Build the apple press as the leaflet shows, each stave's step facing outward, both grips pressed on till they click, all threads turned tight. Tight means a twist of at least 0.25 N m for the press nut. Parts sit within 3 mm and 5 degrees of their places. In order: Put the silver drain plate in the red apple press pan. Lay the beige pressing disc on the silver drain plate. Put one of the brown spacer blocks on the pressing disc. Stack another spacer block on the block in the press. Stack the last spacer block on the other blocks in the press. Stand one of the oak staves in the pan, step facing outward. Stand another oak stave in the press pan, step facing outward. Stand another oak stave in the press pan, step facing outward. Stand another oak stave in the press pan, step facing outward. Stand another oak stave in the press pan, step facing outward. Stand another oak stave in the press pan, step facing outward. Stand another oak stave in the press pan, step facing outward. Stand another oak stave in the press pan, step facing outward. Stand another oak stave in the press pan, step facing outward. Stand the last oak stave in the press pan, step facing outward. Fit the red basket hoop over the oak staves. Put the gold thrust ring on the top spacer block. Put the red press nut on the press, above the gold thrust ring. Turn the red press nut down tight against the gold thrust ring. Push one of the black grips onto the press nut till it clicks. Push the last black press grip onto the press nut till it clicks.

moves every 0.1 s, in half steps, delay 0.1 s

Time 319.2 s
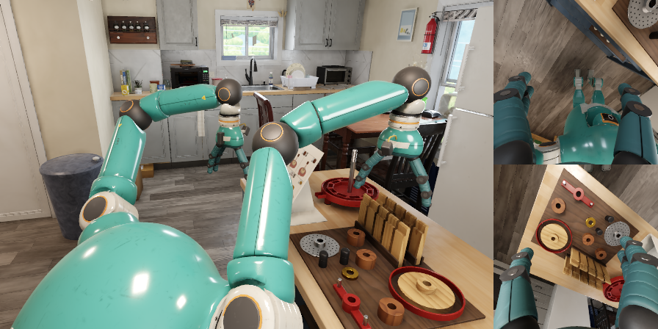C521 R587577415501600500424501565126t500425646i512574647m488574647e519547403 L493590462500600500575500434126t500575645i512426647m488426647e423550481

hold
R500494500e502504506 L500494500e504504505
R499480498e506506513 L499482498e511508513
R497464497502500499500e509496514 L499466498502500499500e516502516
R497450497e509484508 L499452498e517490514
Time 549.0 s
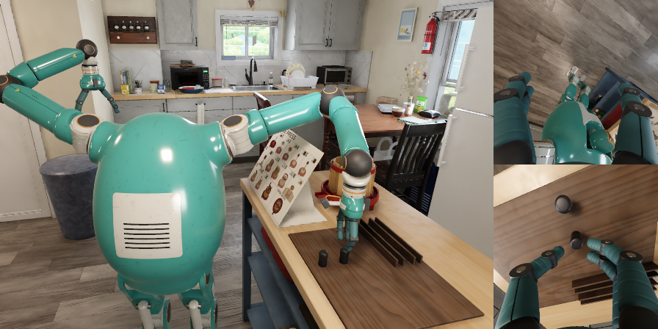C521 R576630441500600500503500600034t500474646i512525647m488525647e572544510 L356566563500600501576500565126t500575645i512426647m488426647e308537514

hold
hold
R500510500500498500500
R498522501
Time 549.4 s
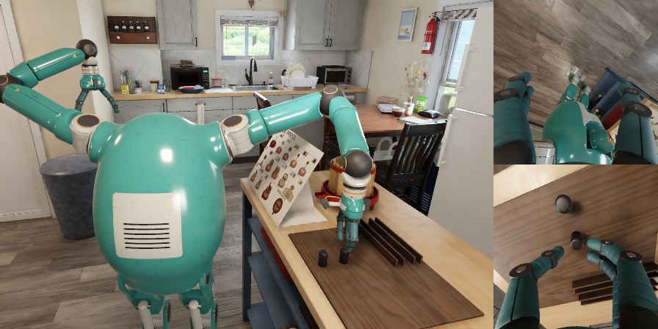C521 R576630441500600500503500600034t500474646i512525647m488525647e572544510 L356566563500600501576500565126t500575645i512426647m488426647e308537514

R498532501
R498538501t500505500i500496500m500495500
R500530500t500506500i500495500
R500518500t500506500i500495500m500494500
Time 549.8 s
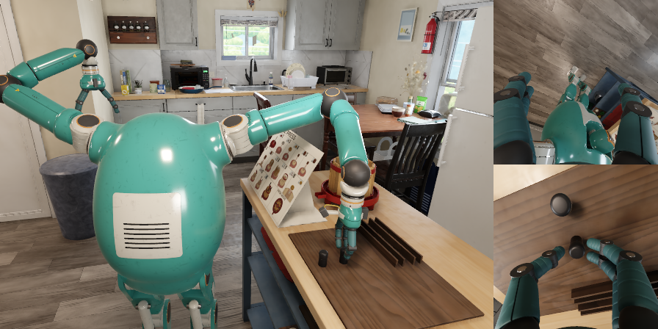C521 R575637441500600500502500600030t500476646i512523647m488523647e573545507 L356566563500600501576500565126t500575645i512426647m488426647e308537514

R500510500t500506500i500495500m500494500
Rt500506500i500495500m500494500
Rt500506500i500495500m500494500
Rt500500499i500495500m500499499
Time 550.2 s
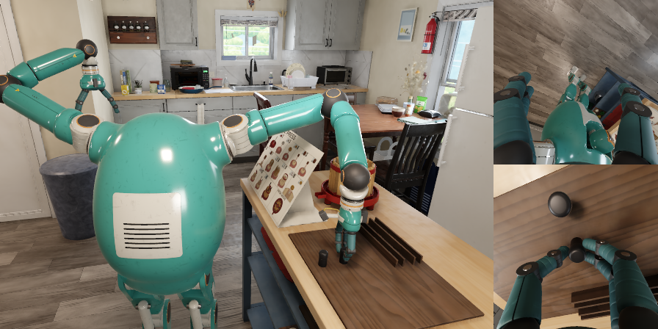C521 R576639441500600500502500600019t500482646i512518647m488518647e573545506 L356566563500600501576500565126t500575645i512426647m488426647e308537514

Rt500504499i500499500m500497499
Rt500509496i500496498m500493497
Rt500513495i500494497m500491497
Rt500510496
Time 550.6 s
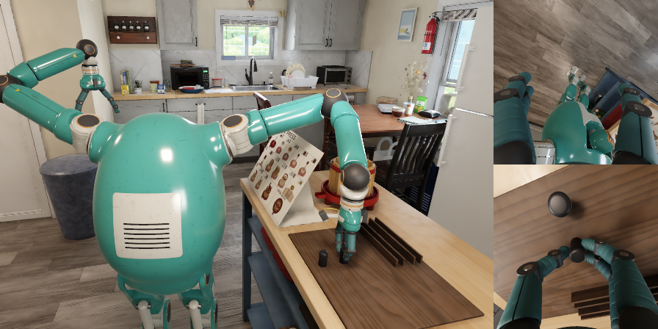C521 R576639441500600500502500600017t500483646i512517647m488517647e573545506 L356566563500600501576500565126t500575645i512426647m488426647e308537514

R500498500t500509497
R500484500
R500466500
R501456504
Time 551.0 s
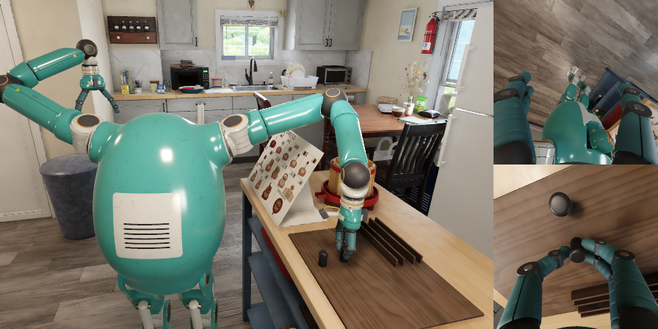C521 R576637441500600500502500600016t500484645i512516646m488517647e573545507 L356566563500600501576500565126t500575645i512426647m488426647e308537514

R503452510
R506454525
R511460543500498500500
R516456564
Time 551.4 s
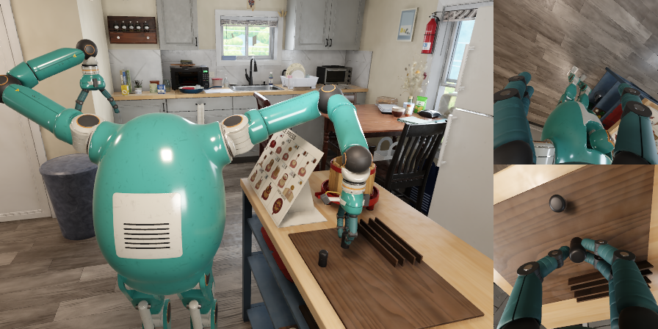C521 R577627445500600500502500600016t500484646i512516646m488517647e571543513 L356566563500600501576500565126t500575645i512426647m488426647e308537514

R522450581500498500500
R523446593501498502500
R523448593501498502500
R523450593t500511496i500493498m500490497
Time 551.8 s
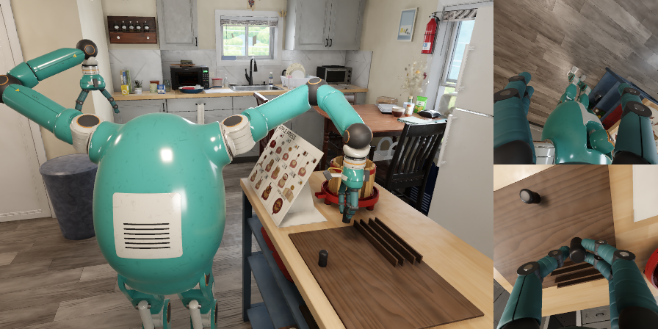C521 R581616463500600500501500600016t500484646i512516646m488517647e564539531 L356566563500600501576500565126t500575645i512426647m488426647e308537514

R523450593502498499500t500512495i500492497
R525448593502496499500
R525448593t500512495i500491497m500489496
R525450593501498502500
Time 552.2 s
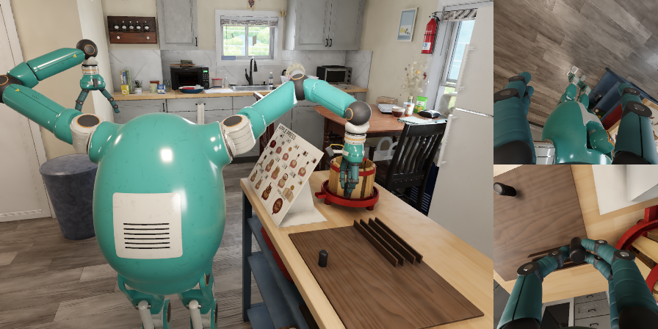C521 R586604484500600500499500600016t500484645i512516646m488517647e552538547 L356566563500600501576500565126t500575645i512426647m488426647e308537514

R523450591501498502500
R523450593502496499500
R523450593
R524452595
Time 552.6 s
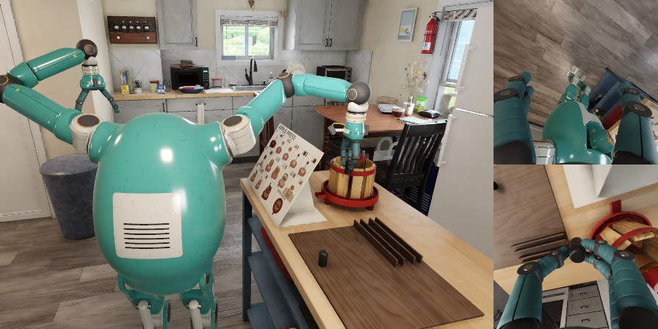C521 R592593504500600500497500600016t500484645i512516646m488517647e541537557 L356566563500600501576500565126t500575645i512426647m488426647e308537514

R526456597500498500500
R527460598
R525464599503496501500
R526470601e482484502
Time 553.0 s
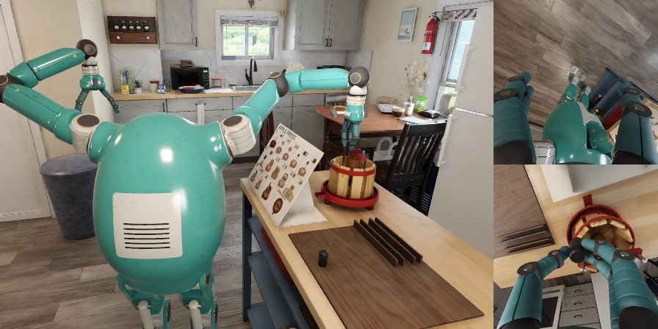C521 R597584526500600499495501600016t500484645i512516646m488517647e534538561 L356566563500600501576500565126t500575645i512426647m488426647e308537514

R526474601502498499500e484476497
R524480595e494484495
R522488588500498500500
R519500565
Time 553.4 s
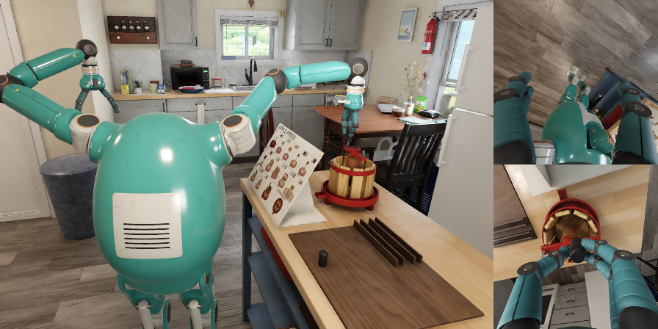C521 R602578547500600500494500600016t500484645i512516646m488517647e531535561 L356566563500600501576500565126t500575645i512426647m488426647e308537513

R513510542502498499500
R506508519
hold
hold
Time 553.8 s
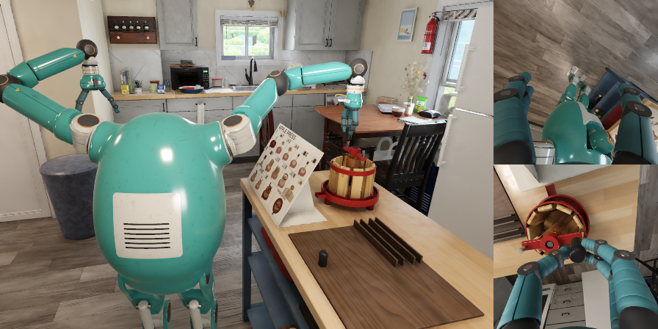C521 R605579555499600500493500600016t500484645i512516646m488517647e532536561 L356566563500600501576500565126t500575645i512426647m488426647e308537513

hold
hold
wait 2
R500506500503500497500
R502512499505500494500
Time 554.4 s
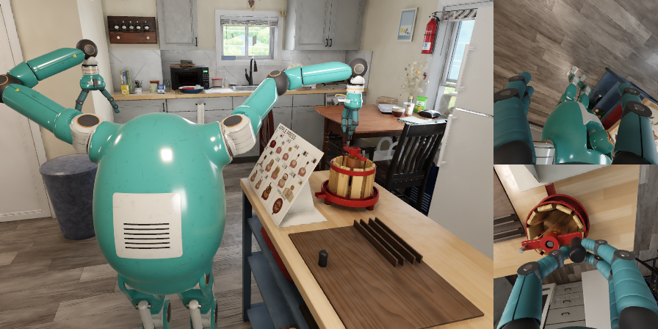C521 R604579555500600500493499600016t500484645i512516646m488517647e532536561 L356566563500600501576500565126t500575645i512426647m488426647e308537513

R502514499503500497500
R502514499504500499500
R502514499
R500512500
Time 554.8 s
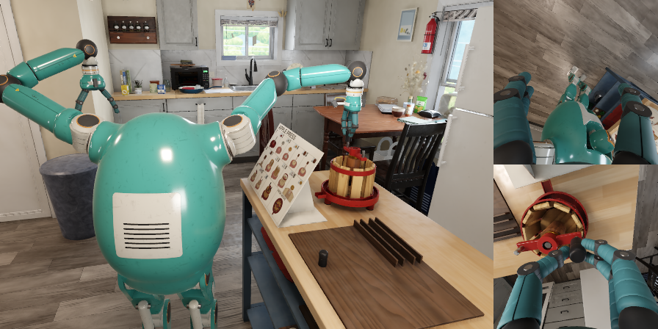C521 R605582555502600504493496600016t500484645i512516646m488517647e531537562 L356566563500600501576500565126t500575645i512426647m488426647e308537513

R500508500
hold
hold
hold
R500510500t500519492i500485494m500483494
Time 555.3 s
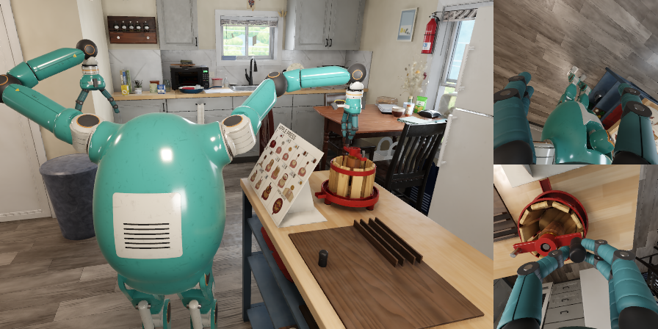C521 R605584555502600504493496600016t500484645i512516646m488517647e531538563 L356566563500600501576500565126t500575645i512426647m488426647e308537513

R500520500t500527485i500478490m500476489
R500524500501500497500t500528485
R500524500
R500522500t500522490i500482493m500480492
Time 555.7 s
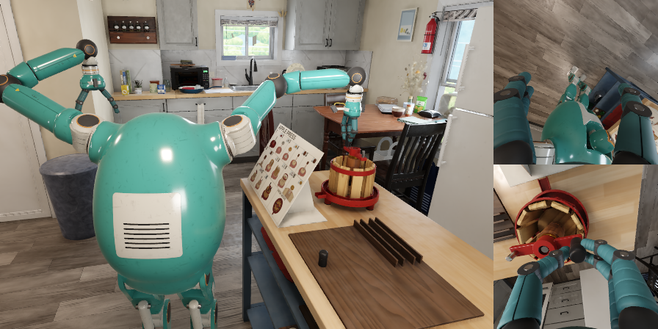C521 R605587555503600504493496600014t500485645i512516646m488516647e531539564 L356566563500600501576500565126t500575645i512426647m488426647e308537513

R500522500t500520491i500483494m500482493
R500522500t500523489i500481492m500479491
Rt500526486i500480492m500478491
Rt500528485i500479491m500477490
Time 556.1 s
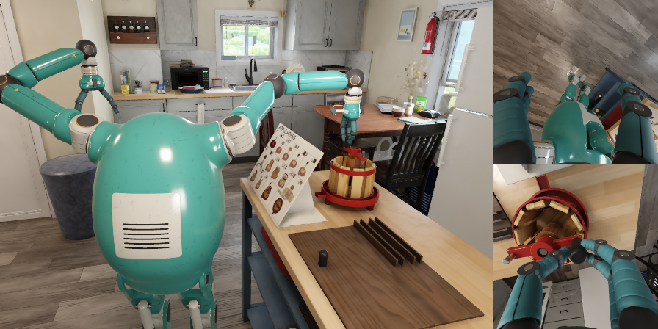C521 R605589555504600505492496600014t500485645i512516646m488516646e530540564 L356566563500600500576500565126t500575645i512426647m488426647e308537513

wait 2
R502514499
R502506499
R500500500
R500494500
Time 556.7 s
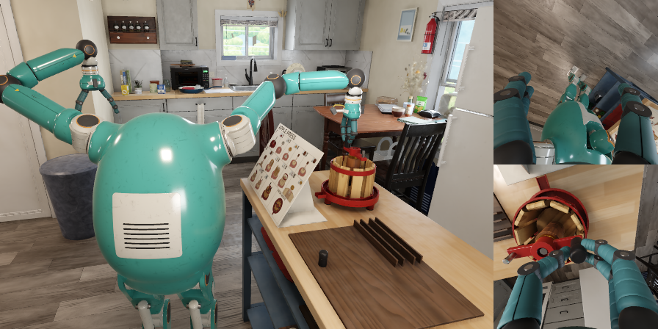C521 R605588555503600505493495600014t500486644i512516646m488516646e530540564 L356566563500600500576500565126t500575645i512426647m488426647e308537514

R500494500
R500494500t500525487i500481492m500479491
Rt500527485i500478491m500477490
hold
Rt500521490i500483494m500482493
R500496500t500508497i500494498m500494498
Rt500499500i500501500m500501500
R500498500t500498500i500502500m500502500
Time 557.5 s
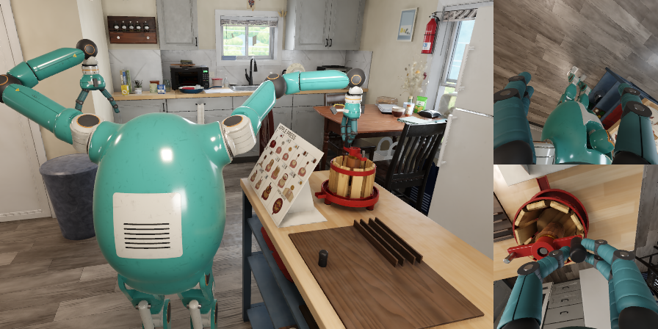C521 R605588555503600505493496600015t500485645i512516646m488517647e530539564 L356566563500600501576500565126t500575645i512426647m488426647e308537513

R500502500t500498500i500503500m500502500
hold
Rt500499499i500501499
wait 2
Rt500499500
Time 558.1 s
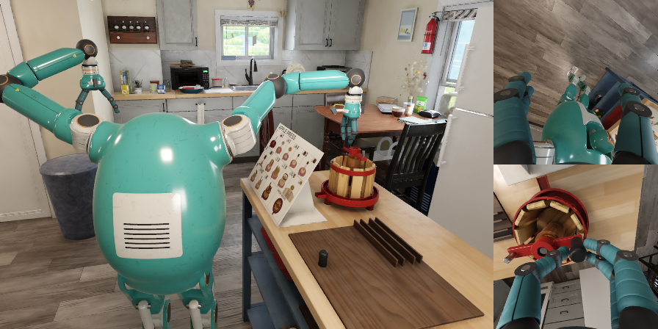C521 R605588555503600505493496600022t500481644i512520646m488520647e530540564 L356566563500600501576500565126t500575645i512426647m488426647e308537513

Ri500499501
R500492500t500494501i500504501m500505500
R500476500t500494501
R499464496t500495501i500504500
R496460489
R490464476t500497500i500502500m500501499
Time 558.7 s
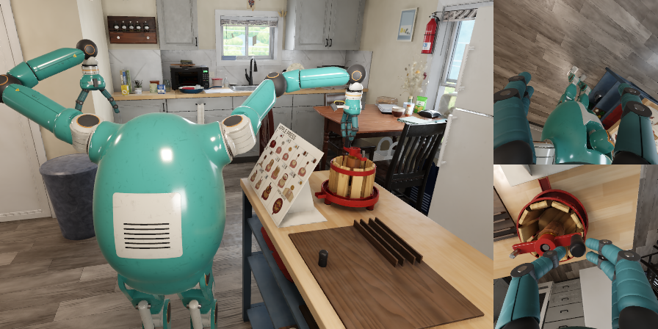C521 R605584555503600505493496600031t500476645i512523647m488524647e530538563 L356566563500600501576500565126t500575645i512426647m488426647e308537513

R483476459t500498500i500502500
R482490455500502500500
R487496466m500501500
R486504462
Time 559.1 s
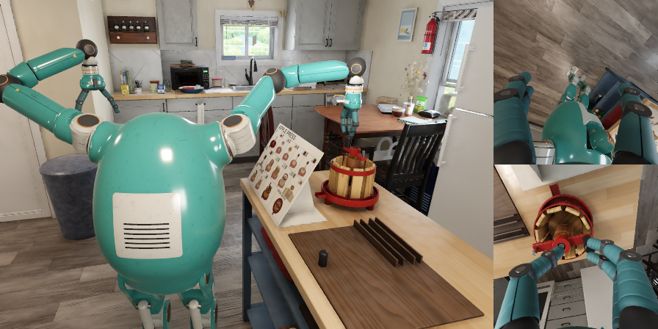C521 R602578547504600505493495600034t500474645i512525647m488525646e529534562 L356566563500600501576500565126t500575645i512426647m488426647e308537513

R477510440
R470518419499502503500
R466528412
R465536408498502501500e505494494
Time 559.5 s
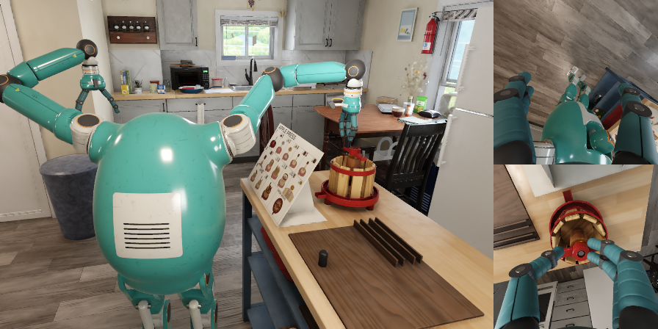C521 R597580535503600505494495600035t500474645i512526647m488525646e528533562 L356566563500600500576500565126t500575645i512426647m488426647e308537514

R465540410498504501500
R465542410
R465544410496502501500
R466544412496502501500
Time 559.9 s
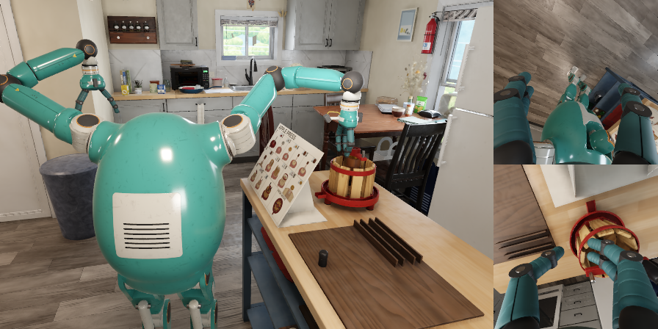C521 R589589515503600504496496600035t500474645i512526647m488525646e531532560 L356566563500600501576500565126t500575645i512426647m488426647e308537513

R466544412
R465542410498502501500
R465542410498504501500
R465542410
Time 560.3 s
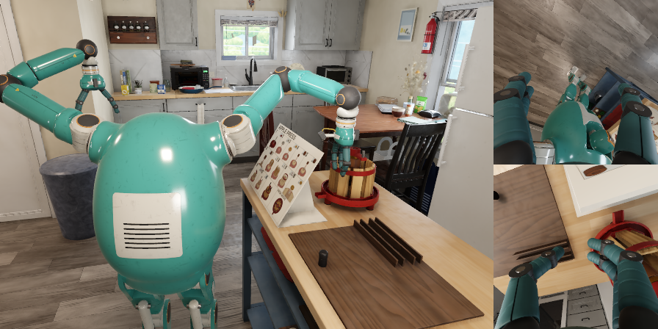C521 R582598495502600503497497600035t500474645i512526647m488525646e539532555 L356566563500600501576500565126t500575645i512426647m488426647e308537513

R465544410499502503500
R466544412
R468542412498502501500
R467542410496504501500
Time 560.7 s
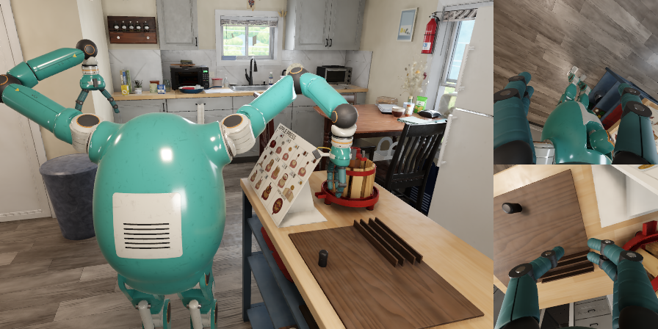C521 R574608475501600503499497600035t500474645i512526647m488525646e552532543 L356566563500600501576500565126t500575645i512426647m488426647e308537513

R465544410
R465544410498502501500
R465544410498502501500
R468542418
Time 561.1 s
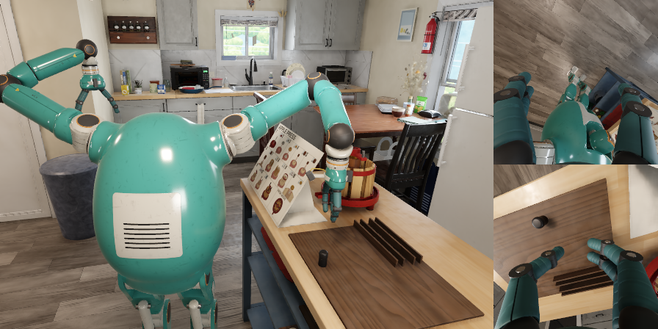C521 R567618456500600502501498600035t500474645i512526647m488525646e565535525 L356566563500600501576500565126t500575645i512426647m488426647e308537513

R471540429498502501500
R479538446
R487534464
R492524482
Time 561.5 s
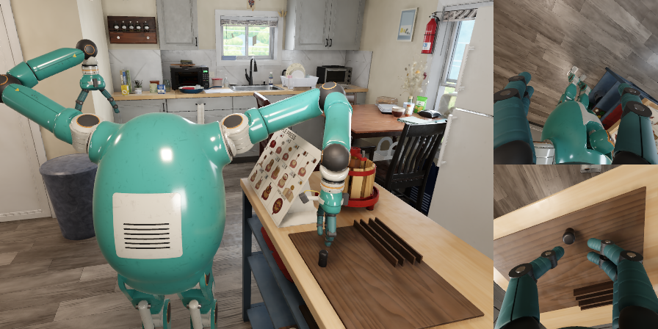C521 R561627440500600501502499600035t500474645i512526647m488525646e572541508 L356566563500600501576500565126t500575645i512426647m488426647e308537513

hold
hold
hold
R500500500
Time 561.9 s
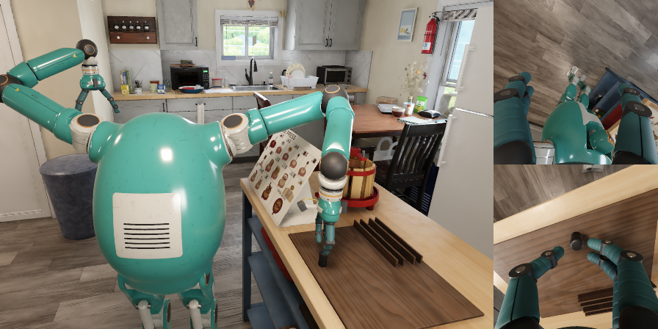C521 R560630438500600501502499600035t500474645i512526647m488525646e573542504 L356566563500600501576500565126t500575645i512426647m488426647e308537513

hold
hold
R500510500
R500522500
R500532500
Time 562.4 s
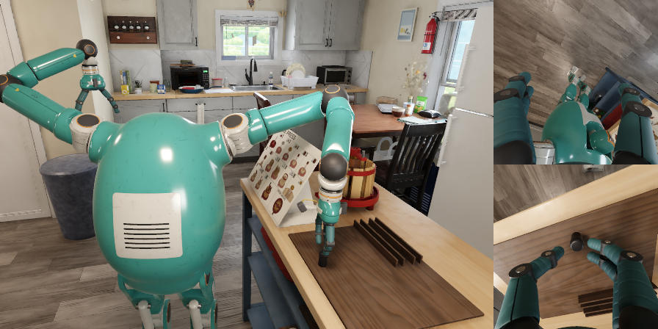C521 R560631438500600501503499600035t500474645i512526647m488525646e573543504 L356566563500600501576500565126t500575645i512426647m488426647e308537513

R501536497t500504500i500496500m500496500
R500530500t500505500i500495500
R500520500t500505500i500495500m500495500
R500510500t500505500i500495500m500496500
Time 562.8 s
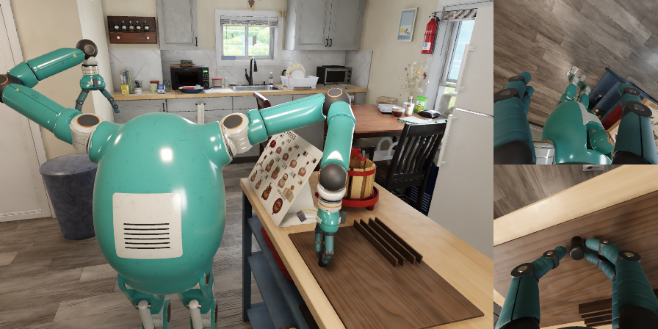C521 R560638437500600501502499600028t500477645i512522647m488522646e574544501 L356566563500600501576500565126t500575645i512426647m488426647e308537513

Rt500505500i500495500m500496500
Rt500505500i500495500m500496500
Rt500505500i500495500m500496500
Rt500499500i500500499m500495500
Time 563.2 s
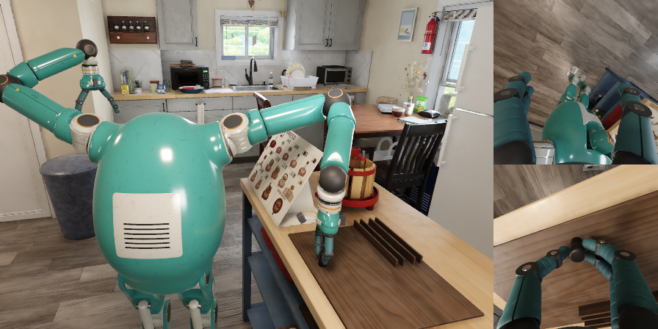C521 R560639437500600501502499600019t500482646i512518647m488518646e574544501 L356566563500600501576500565126t500575645i512426647m488426647e308537513

Rt500503499i500497499m500499500
Rt500508497i500494498m500496498
Rt500511496i500493498m500496498
R500498500m500495498
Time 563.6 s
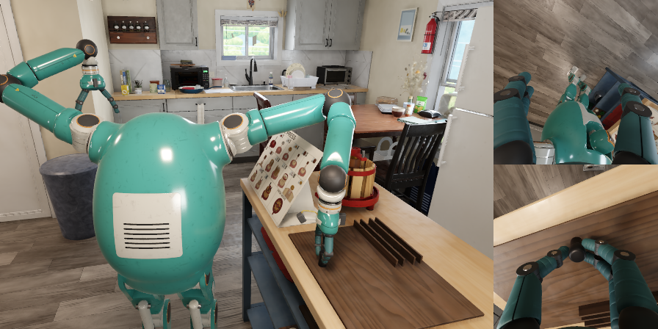C521 R560639437500600501502499600017t500483646i512517647m488517646e574544501 L356566563500600501576500565126t500575645i512426647m488426647e308537513

R500484500i500493498m500494498
R500468500m500493498
R501456504i500492498
R505452509
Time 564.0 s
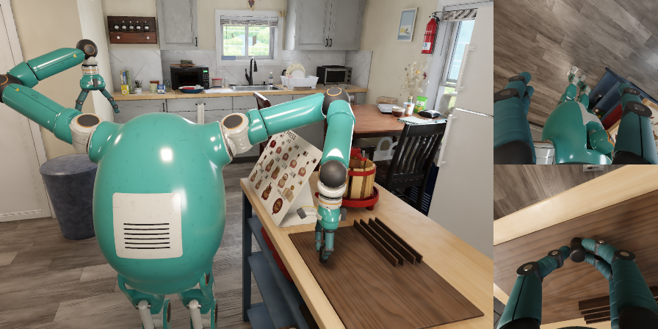C521 R560634438500600500502500600016t500484645i512517647m488517646e573544502 L356566563500600501576500565126t500575645i512426647m488426647e308537513

R512454519
R519456534500502500500
R530452554
R540444567500502500500i500492497
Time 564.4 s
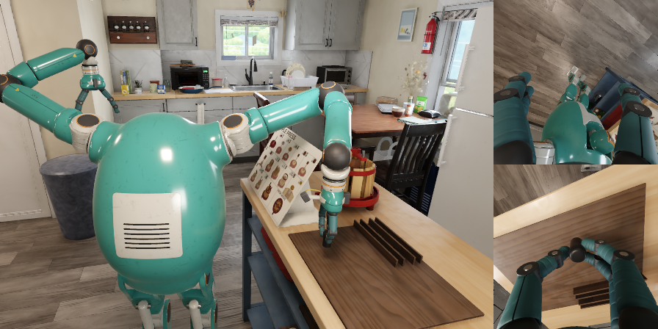C521 R563624443500600500503500600016t500484645i512517647m488517646e571540510 L356566563500600501576500565126t500575645i512426647m488426647e308537513

R545442574500504500500
R546440578500504500500t500510496i500491497m500492497
R546442578t500511496
R545442576501504502500
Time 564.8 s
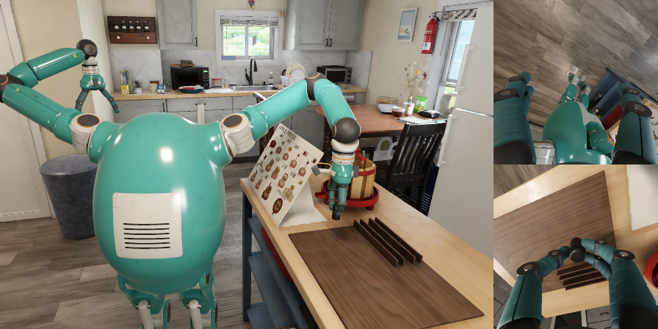C521 R573611460500600499505501600016t500484645i512516647m488517646e562535529 L356566563500600501576500565126t500575645i512426647m488426647e308537513

R546442578i500491497m500491497
R548446579502504499500
R549448581
R547450582502502499500
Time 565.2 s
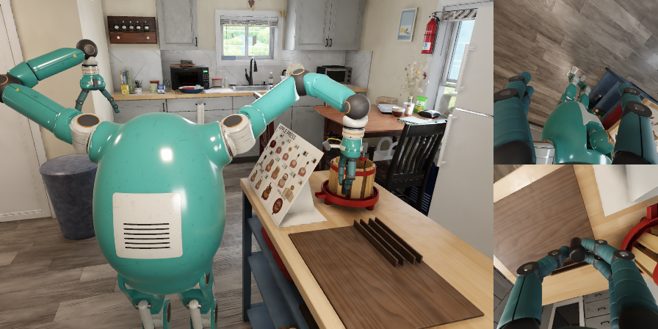C521 R583598477500600500508500600016t500484645i512516647m488517646e552533543 L356566563500600501576500565126t500575645i512426647m488426647e308537513

R548456584502504499500
R550460585
R553462586500502500500
R553464586500504500500
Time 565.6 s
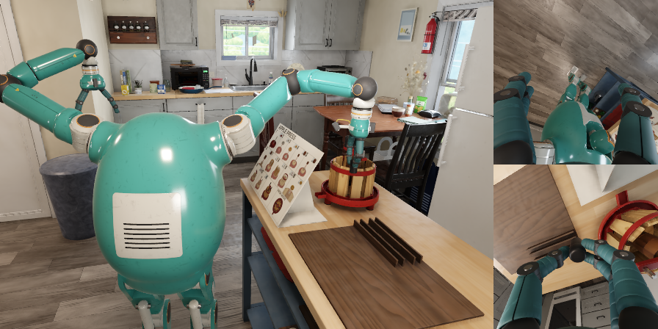C521 R593589496500600500510500599016t500484645i512516647m488517646e545534551 L356566563500600501576500565126t500575645i512426647m488426647e308537513

R551464587
R550466585502504499500
R549470583
R545476574502502499500
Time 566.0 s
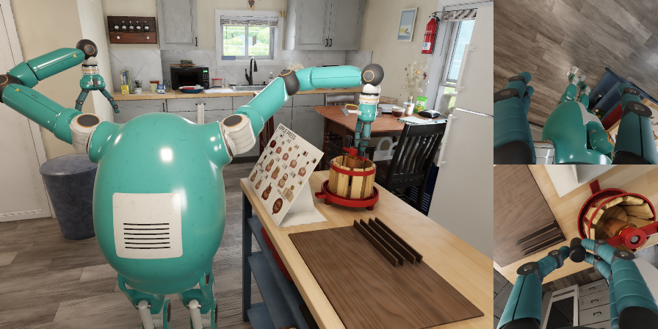C521 R605581515500600500513501599016t500484645i512516647m488517646e543535554 L356566563500600501576500565126t500575645i512426647m488426647e308537513

R533492557502502499500
R522504535
R512506517
hold
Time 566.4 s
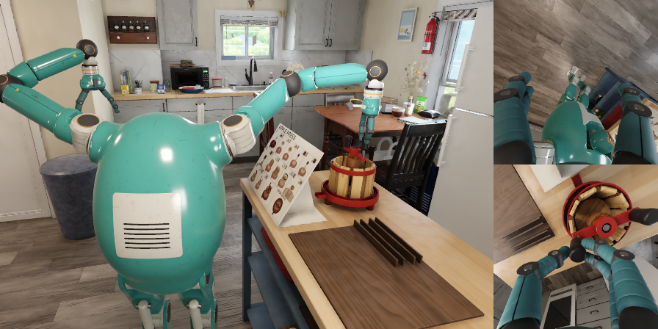C521 R611580526500600500514500599016t500484645i512516647m488517646e544536553 L356566563500600501576500565126t500575645i512426647m488426647e308537513

hold
hold
hold
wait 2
R498508501502502499500
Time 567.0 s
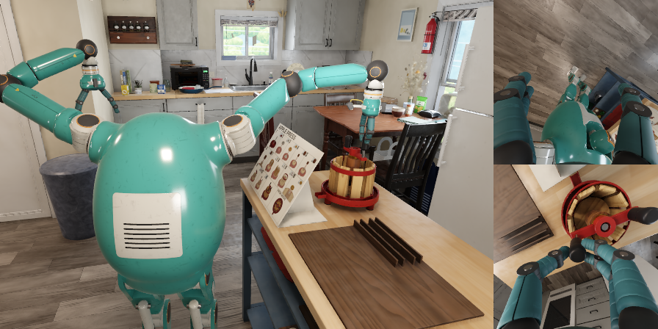C521 R611580526500600500514500599016t500484645i512516647m488517646e544536553 L356566563500600501576500565126t500575645i512426647m488426647e308537513

R496514501
R496516501502500499500
R498516501
R500510500
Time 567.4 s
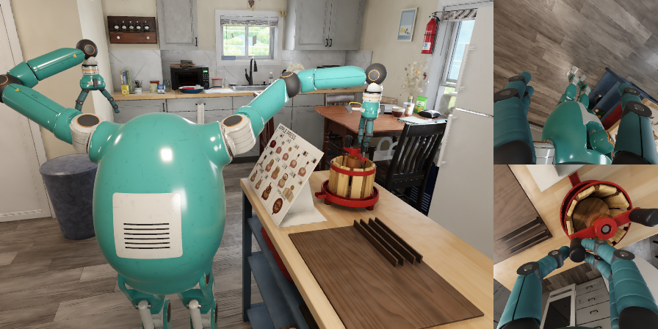C521 R611583526500600502515498599016t500484645i512516647m488517646e543536554 L356566563500600501576500565126t500575645i512426647m488426647e308537513

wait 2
R499500498
R499502498t500515494i500488496m500489496
R500512500t500524488i500481492m500482492
R500522500t500527485i500478490m500478490
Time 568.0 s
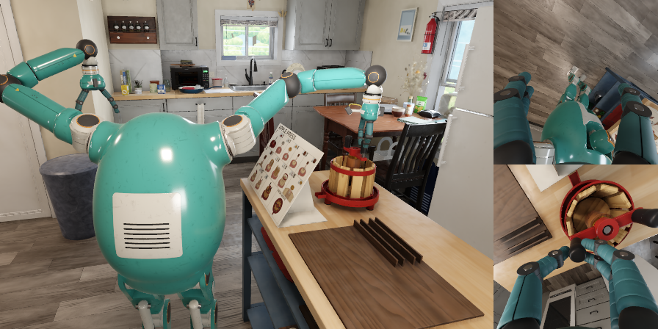C521 R611584526500600502515498599015t500484645i512516647m488516646e543537554 L356566563500600501576500565126t500575645i512426647m488426647e308537513

R500524500t500527485i500477489
R500524500i500477490m500478490
R500520500
R499520503t500526486
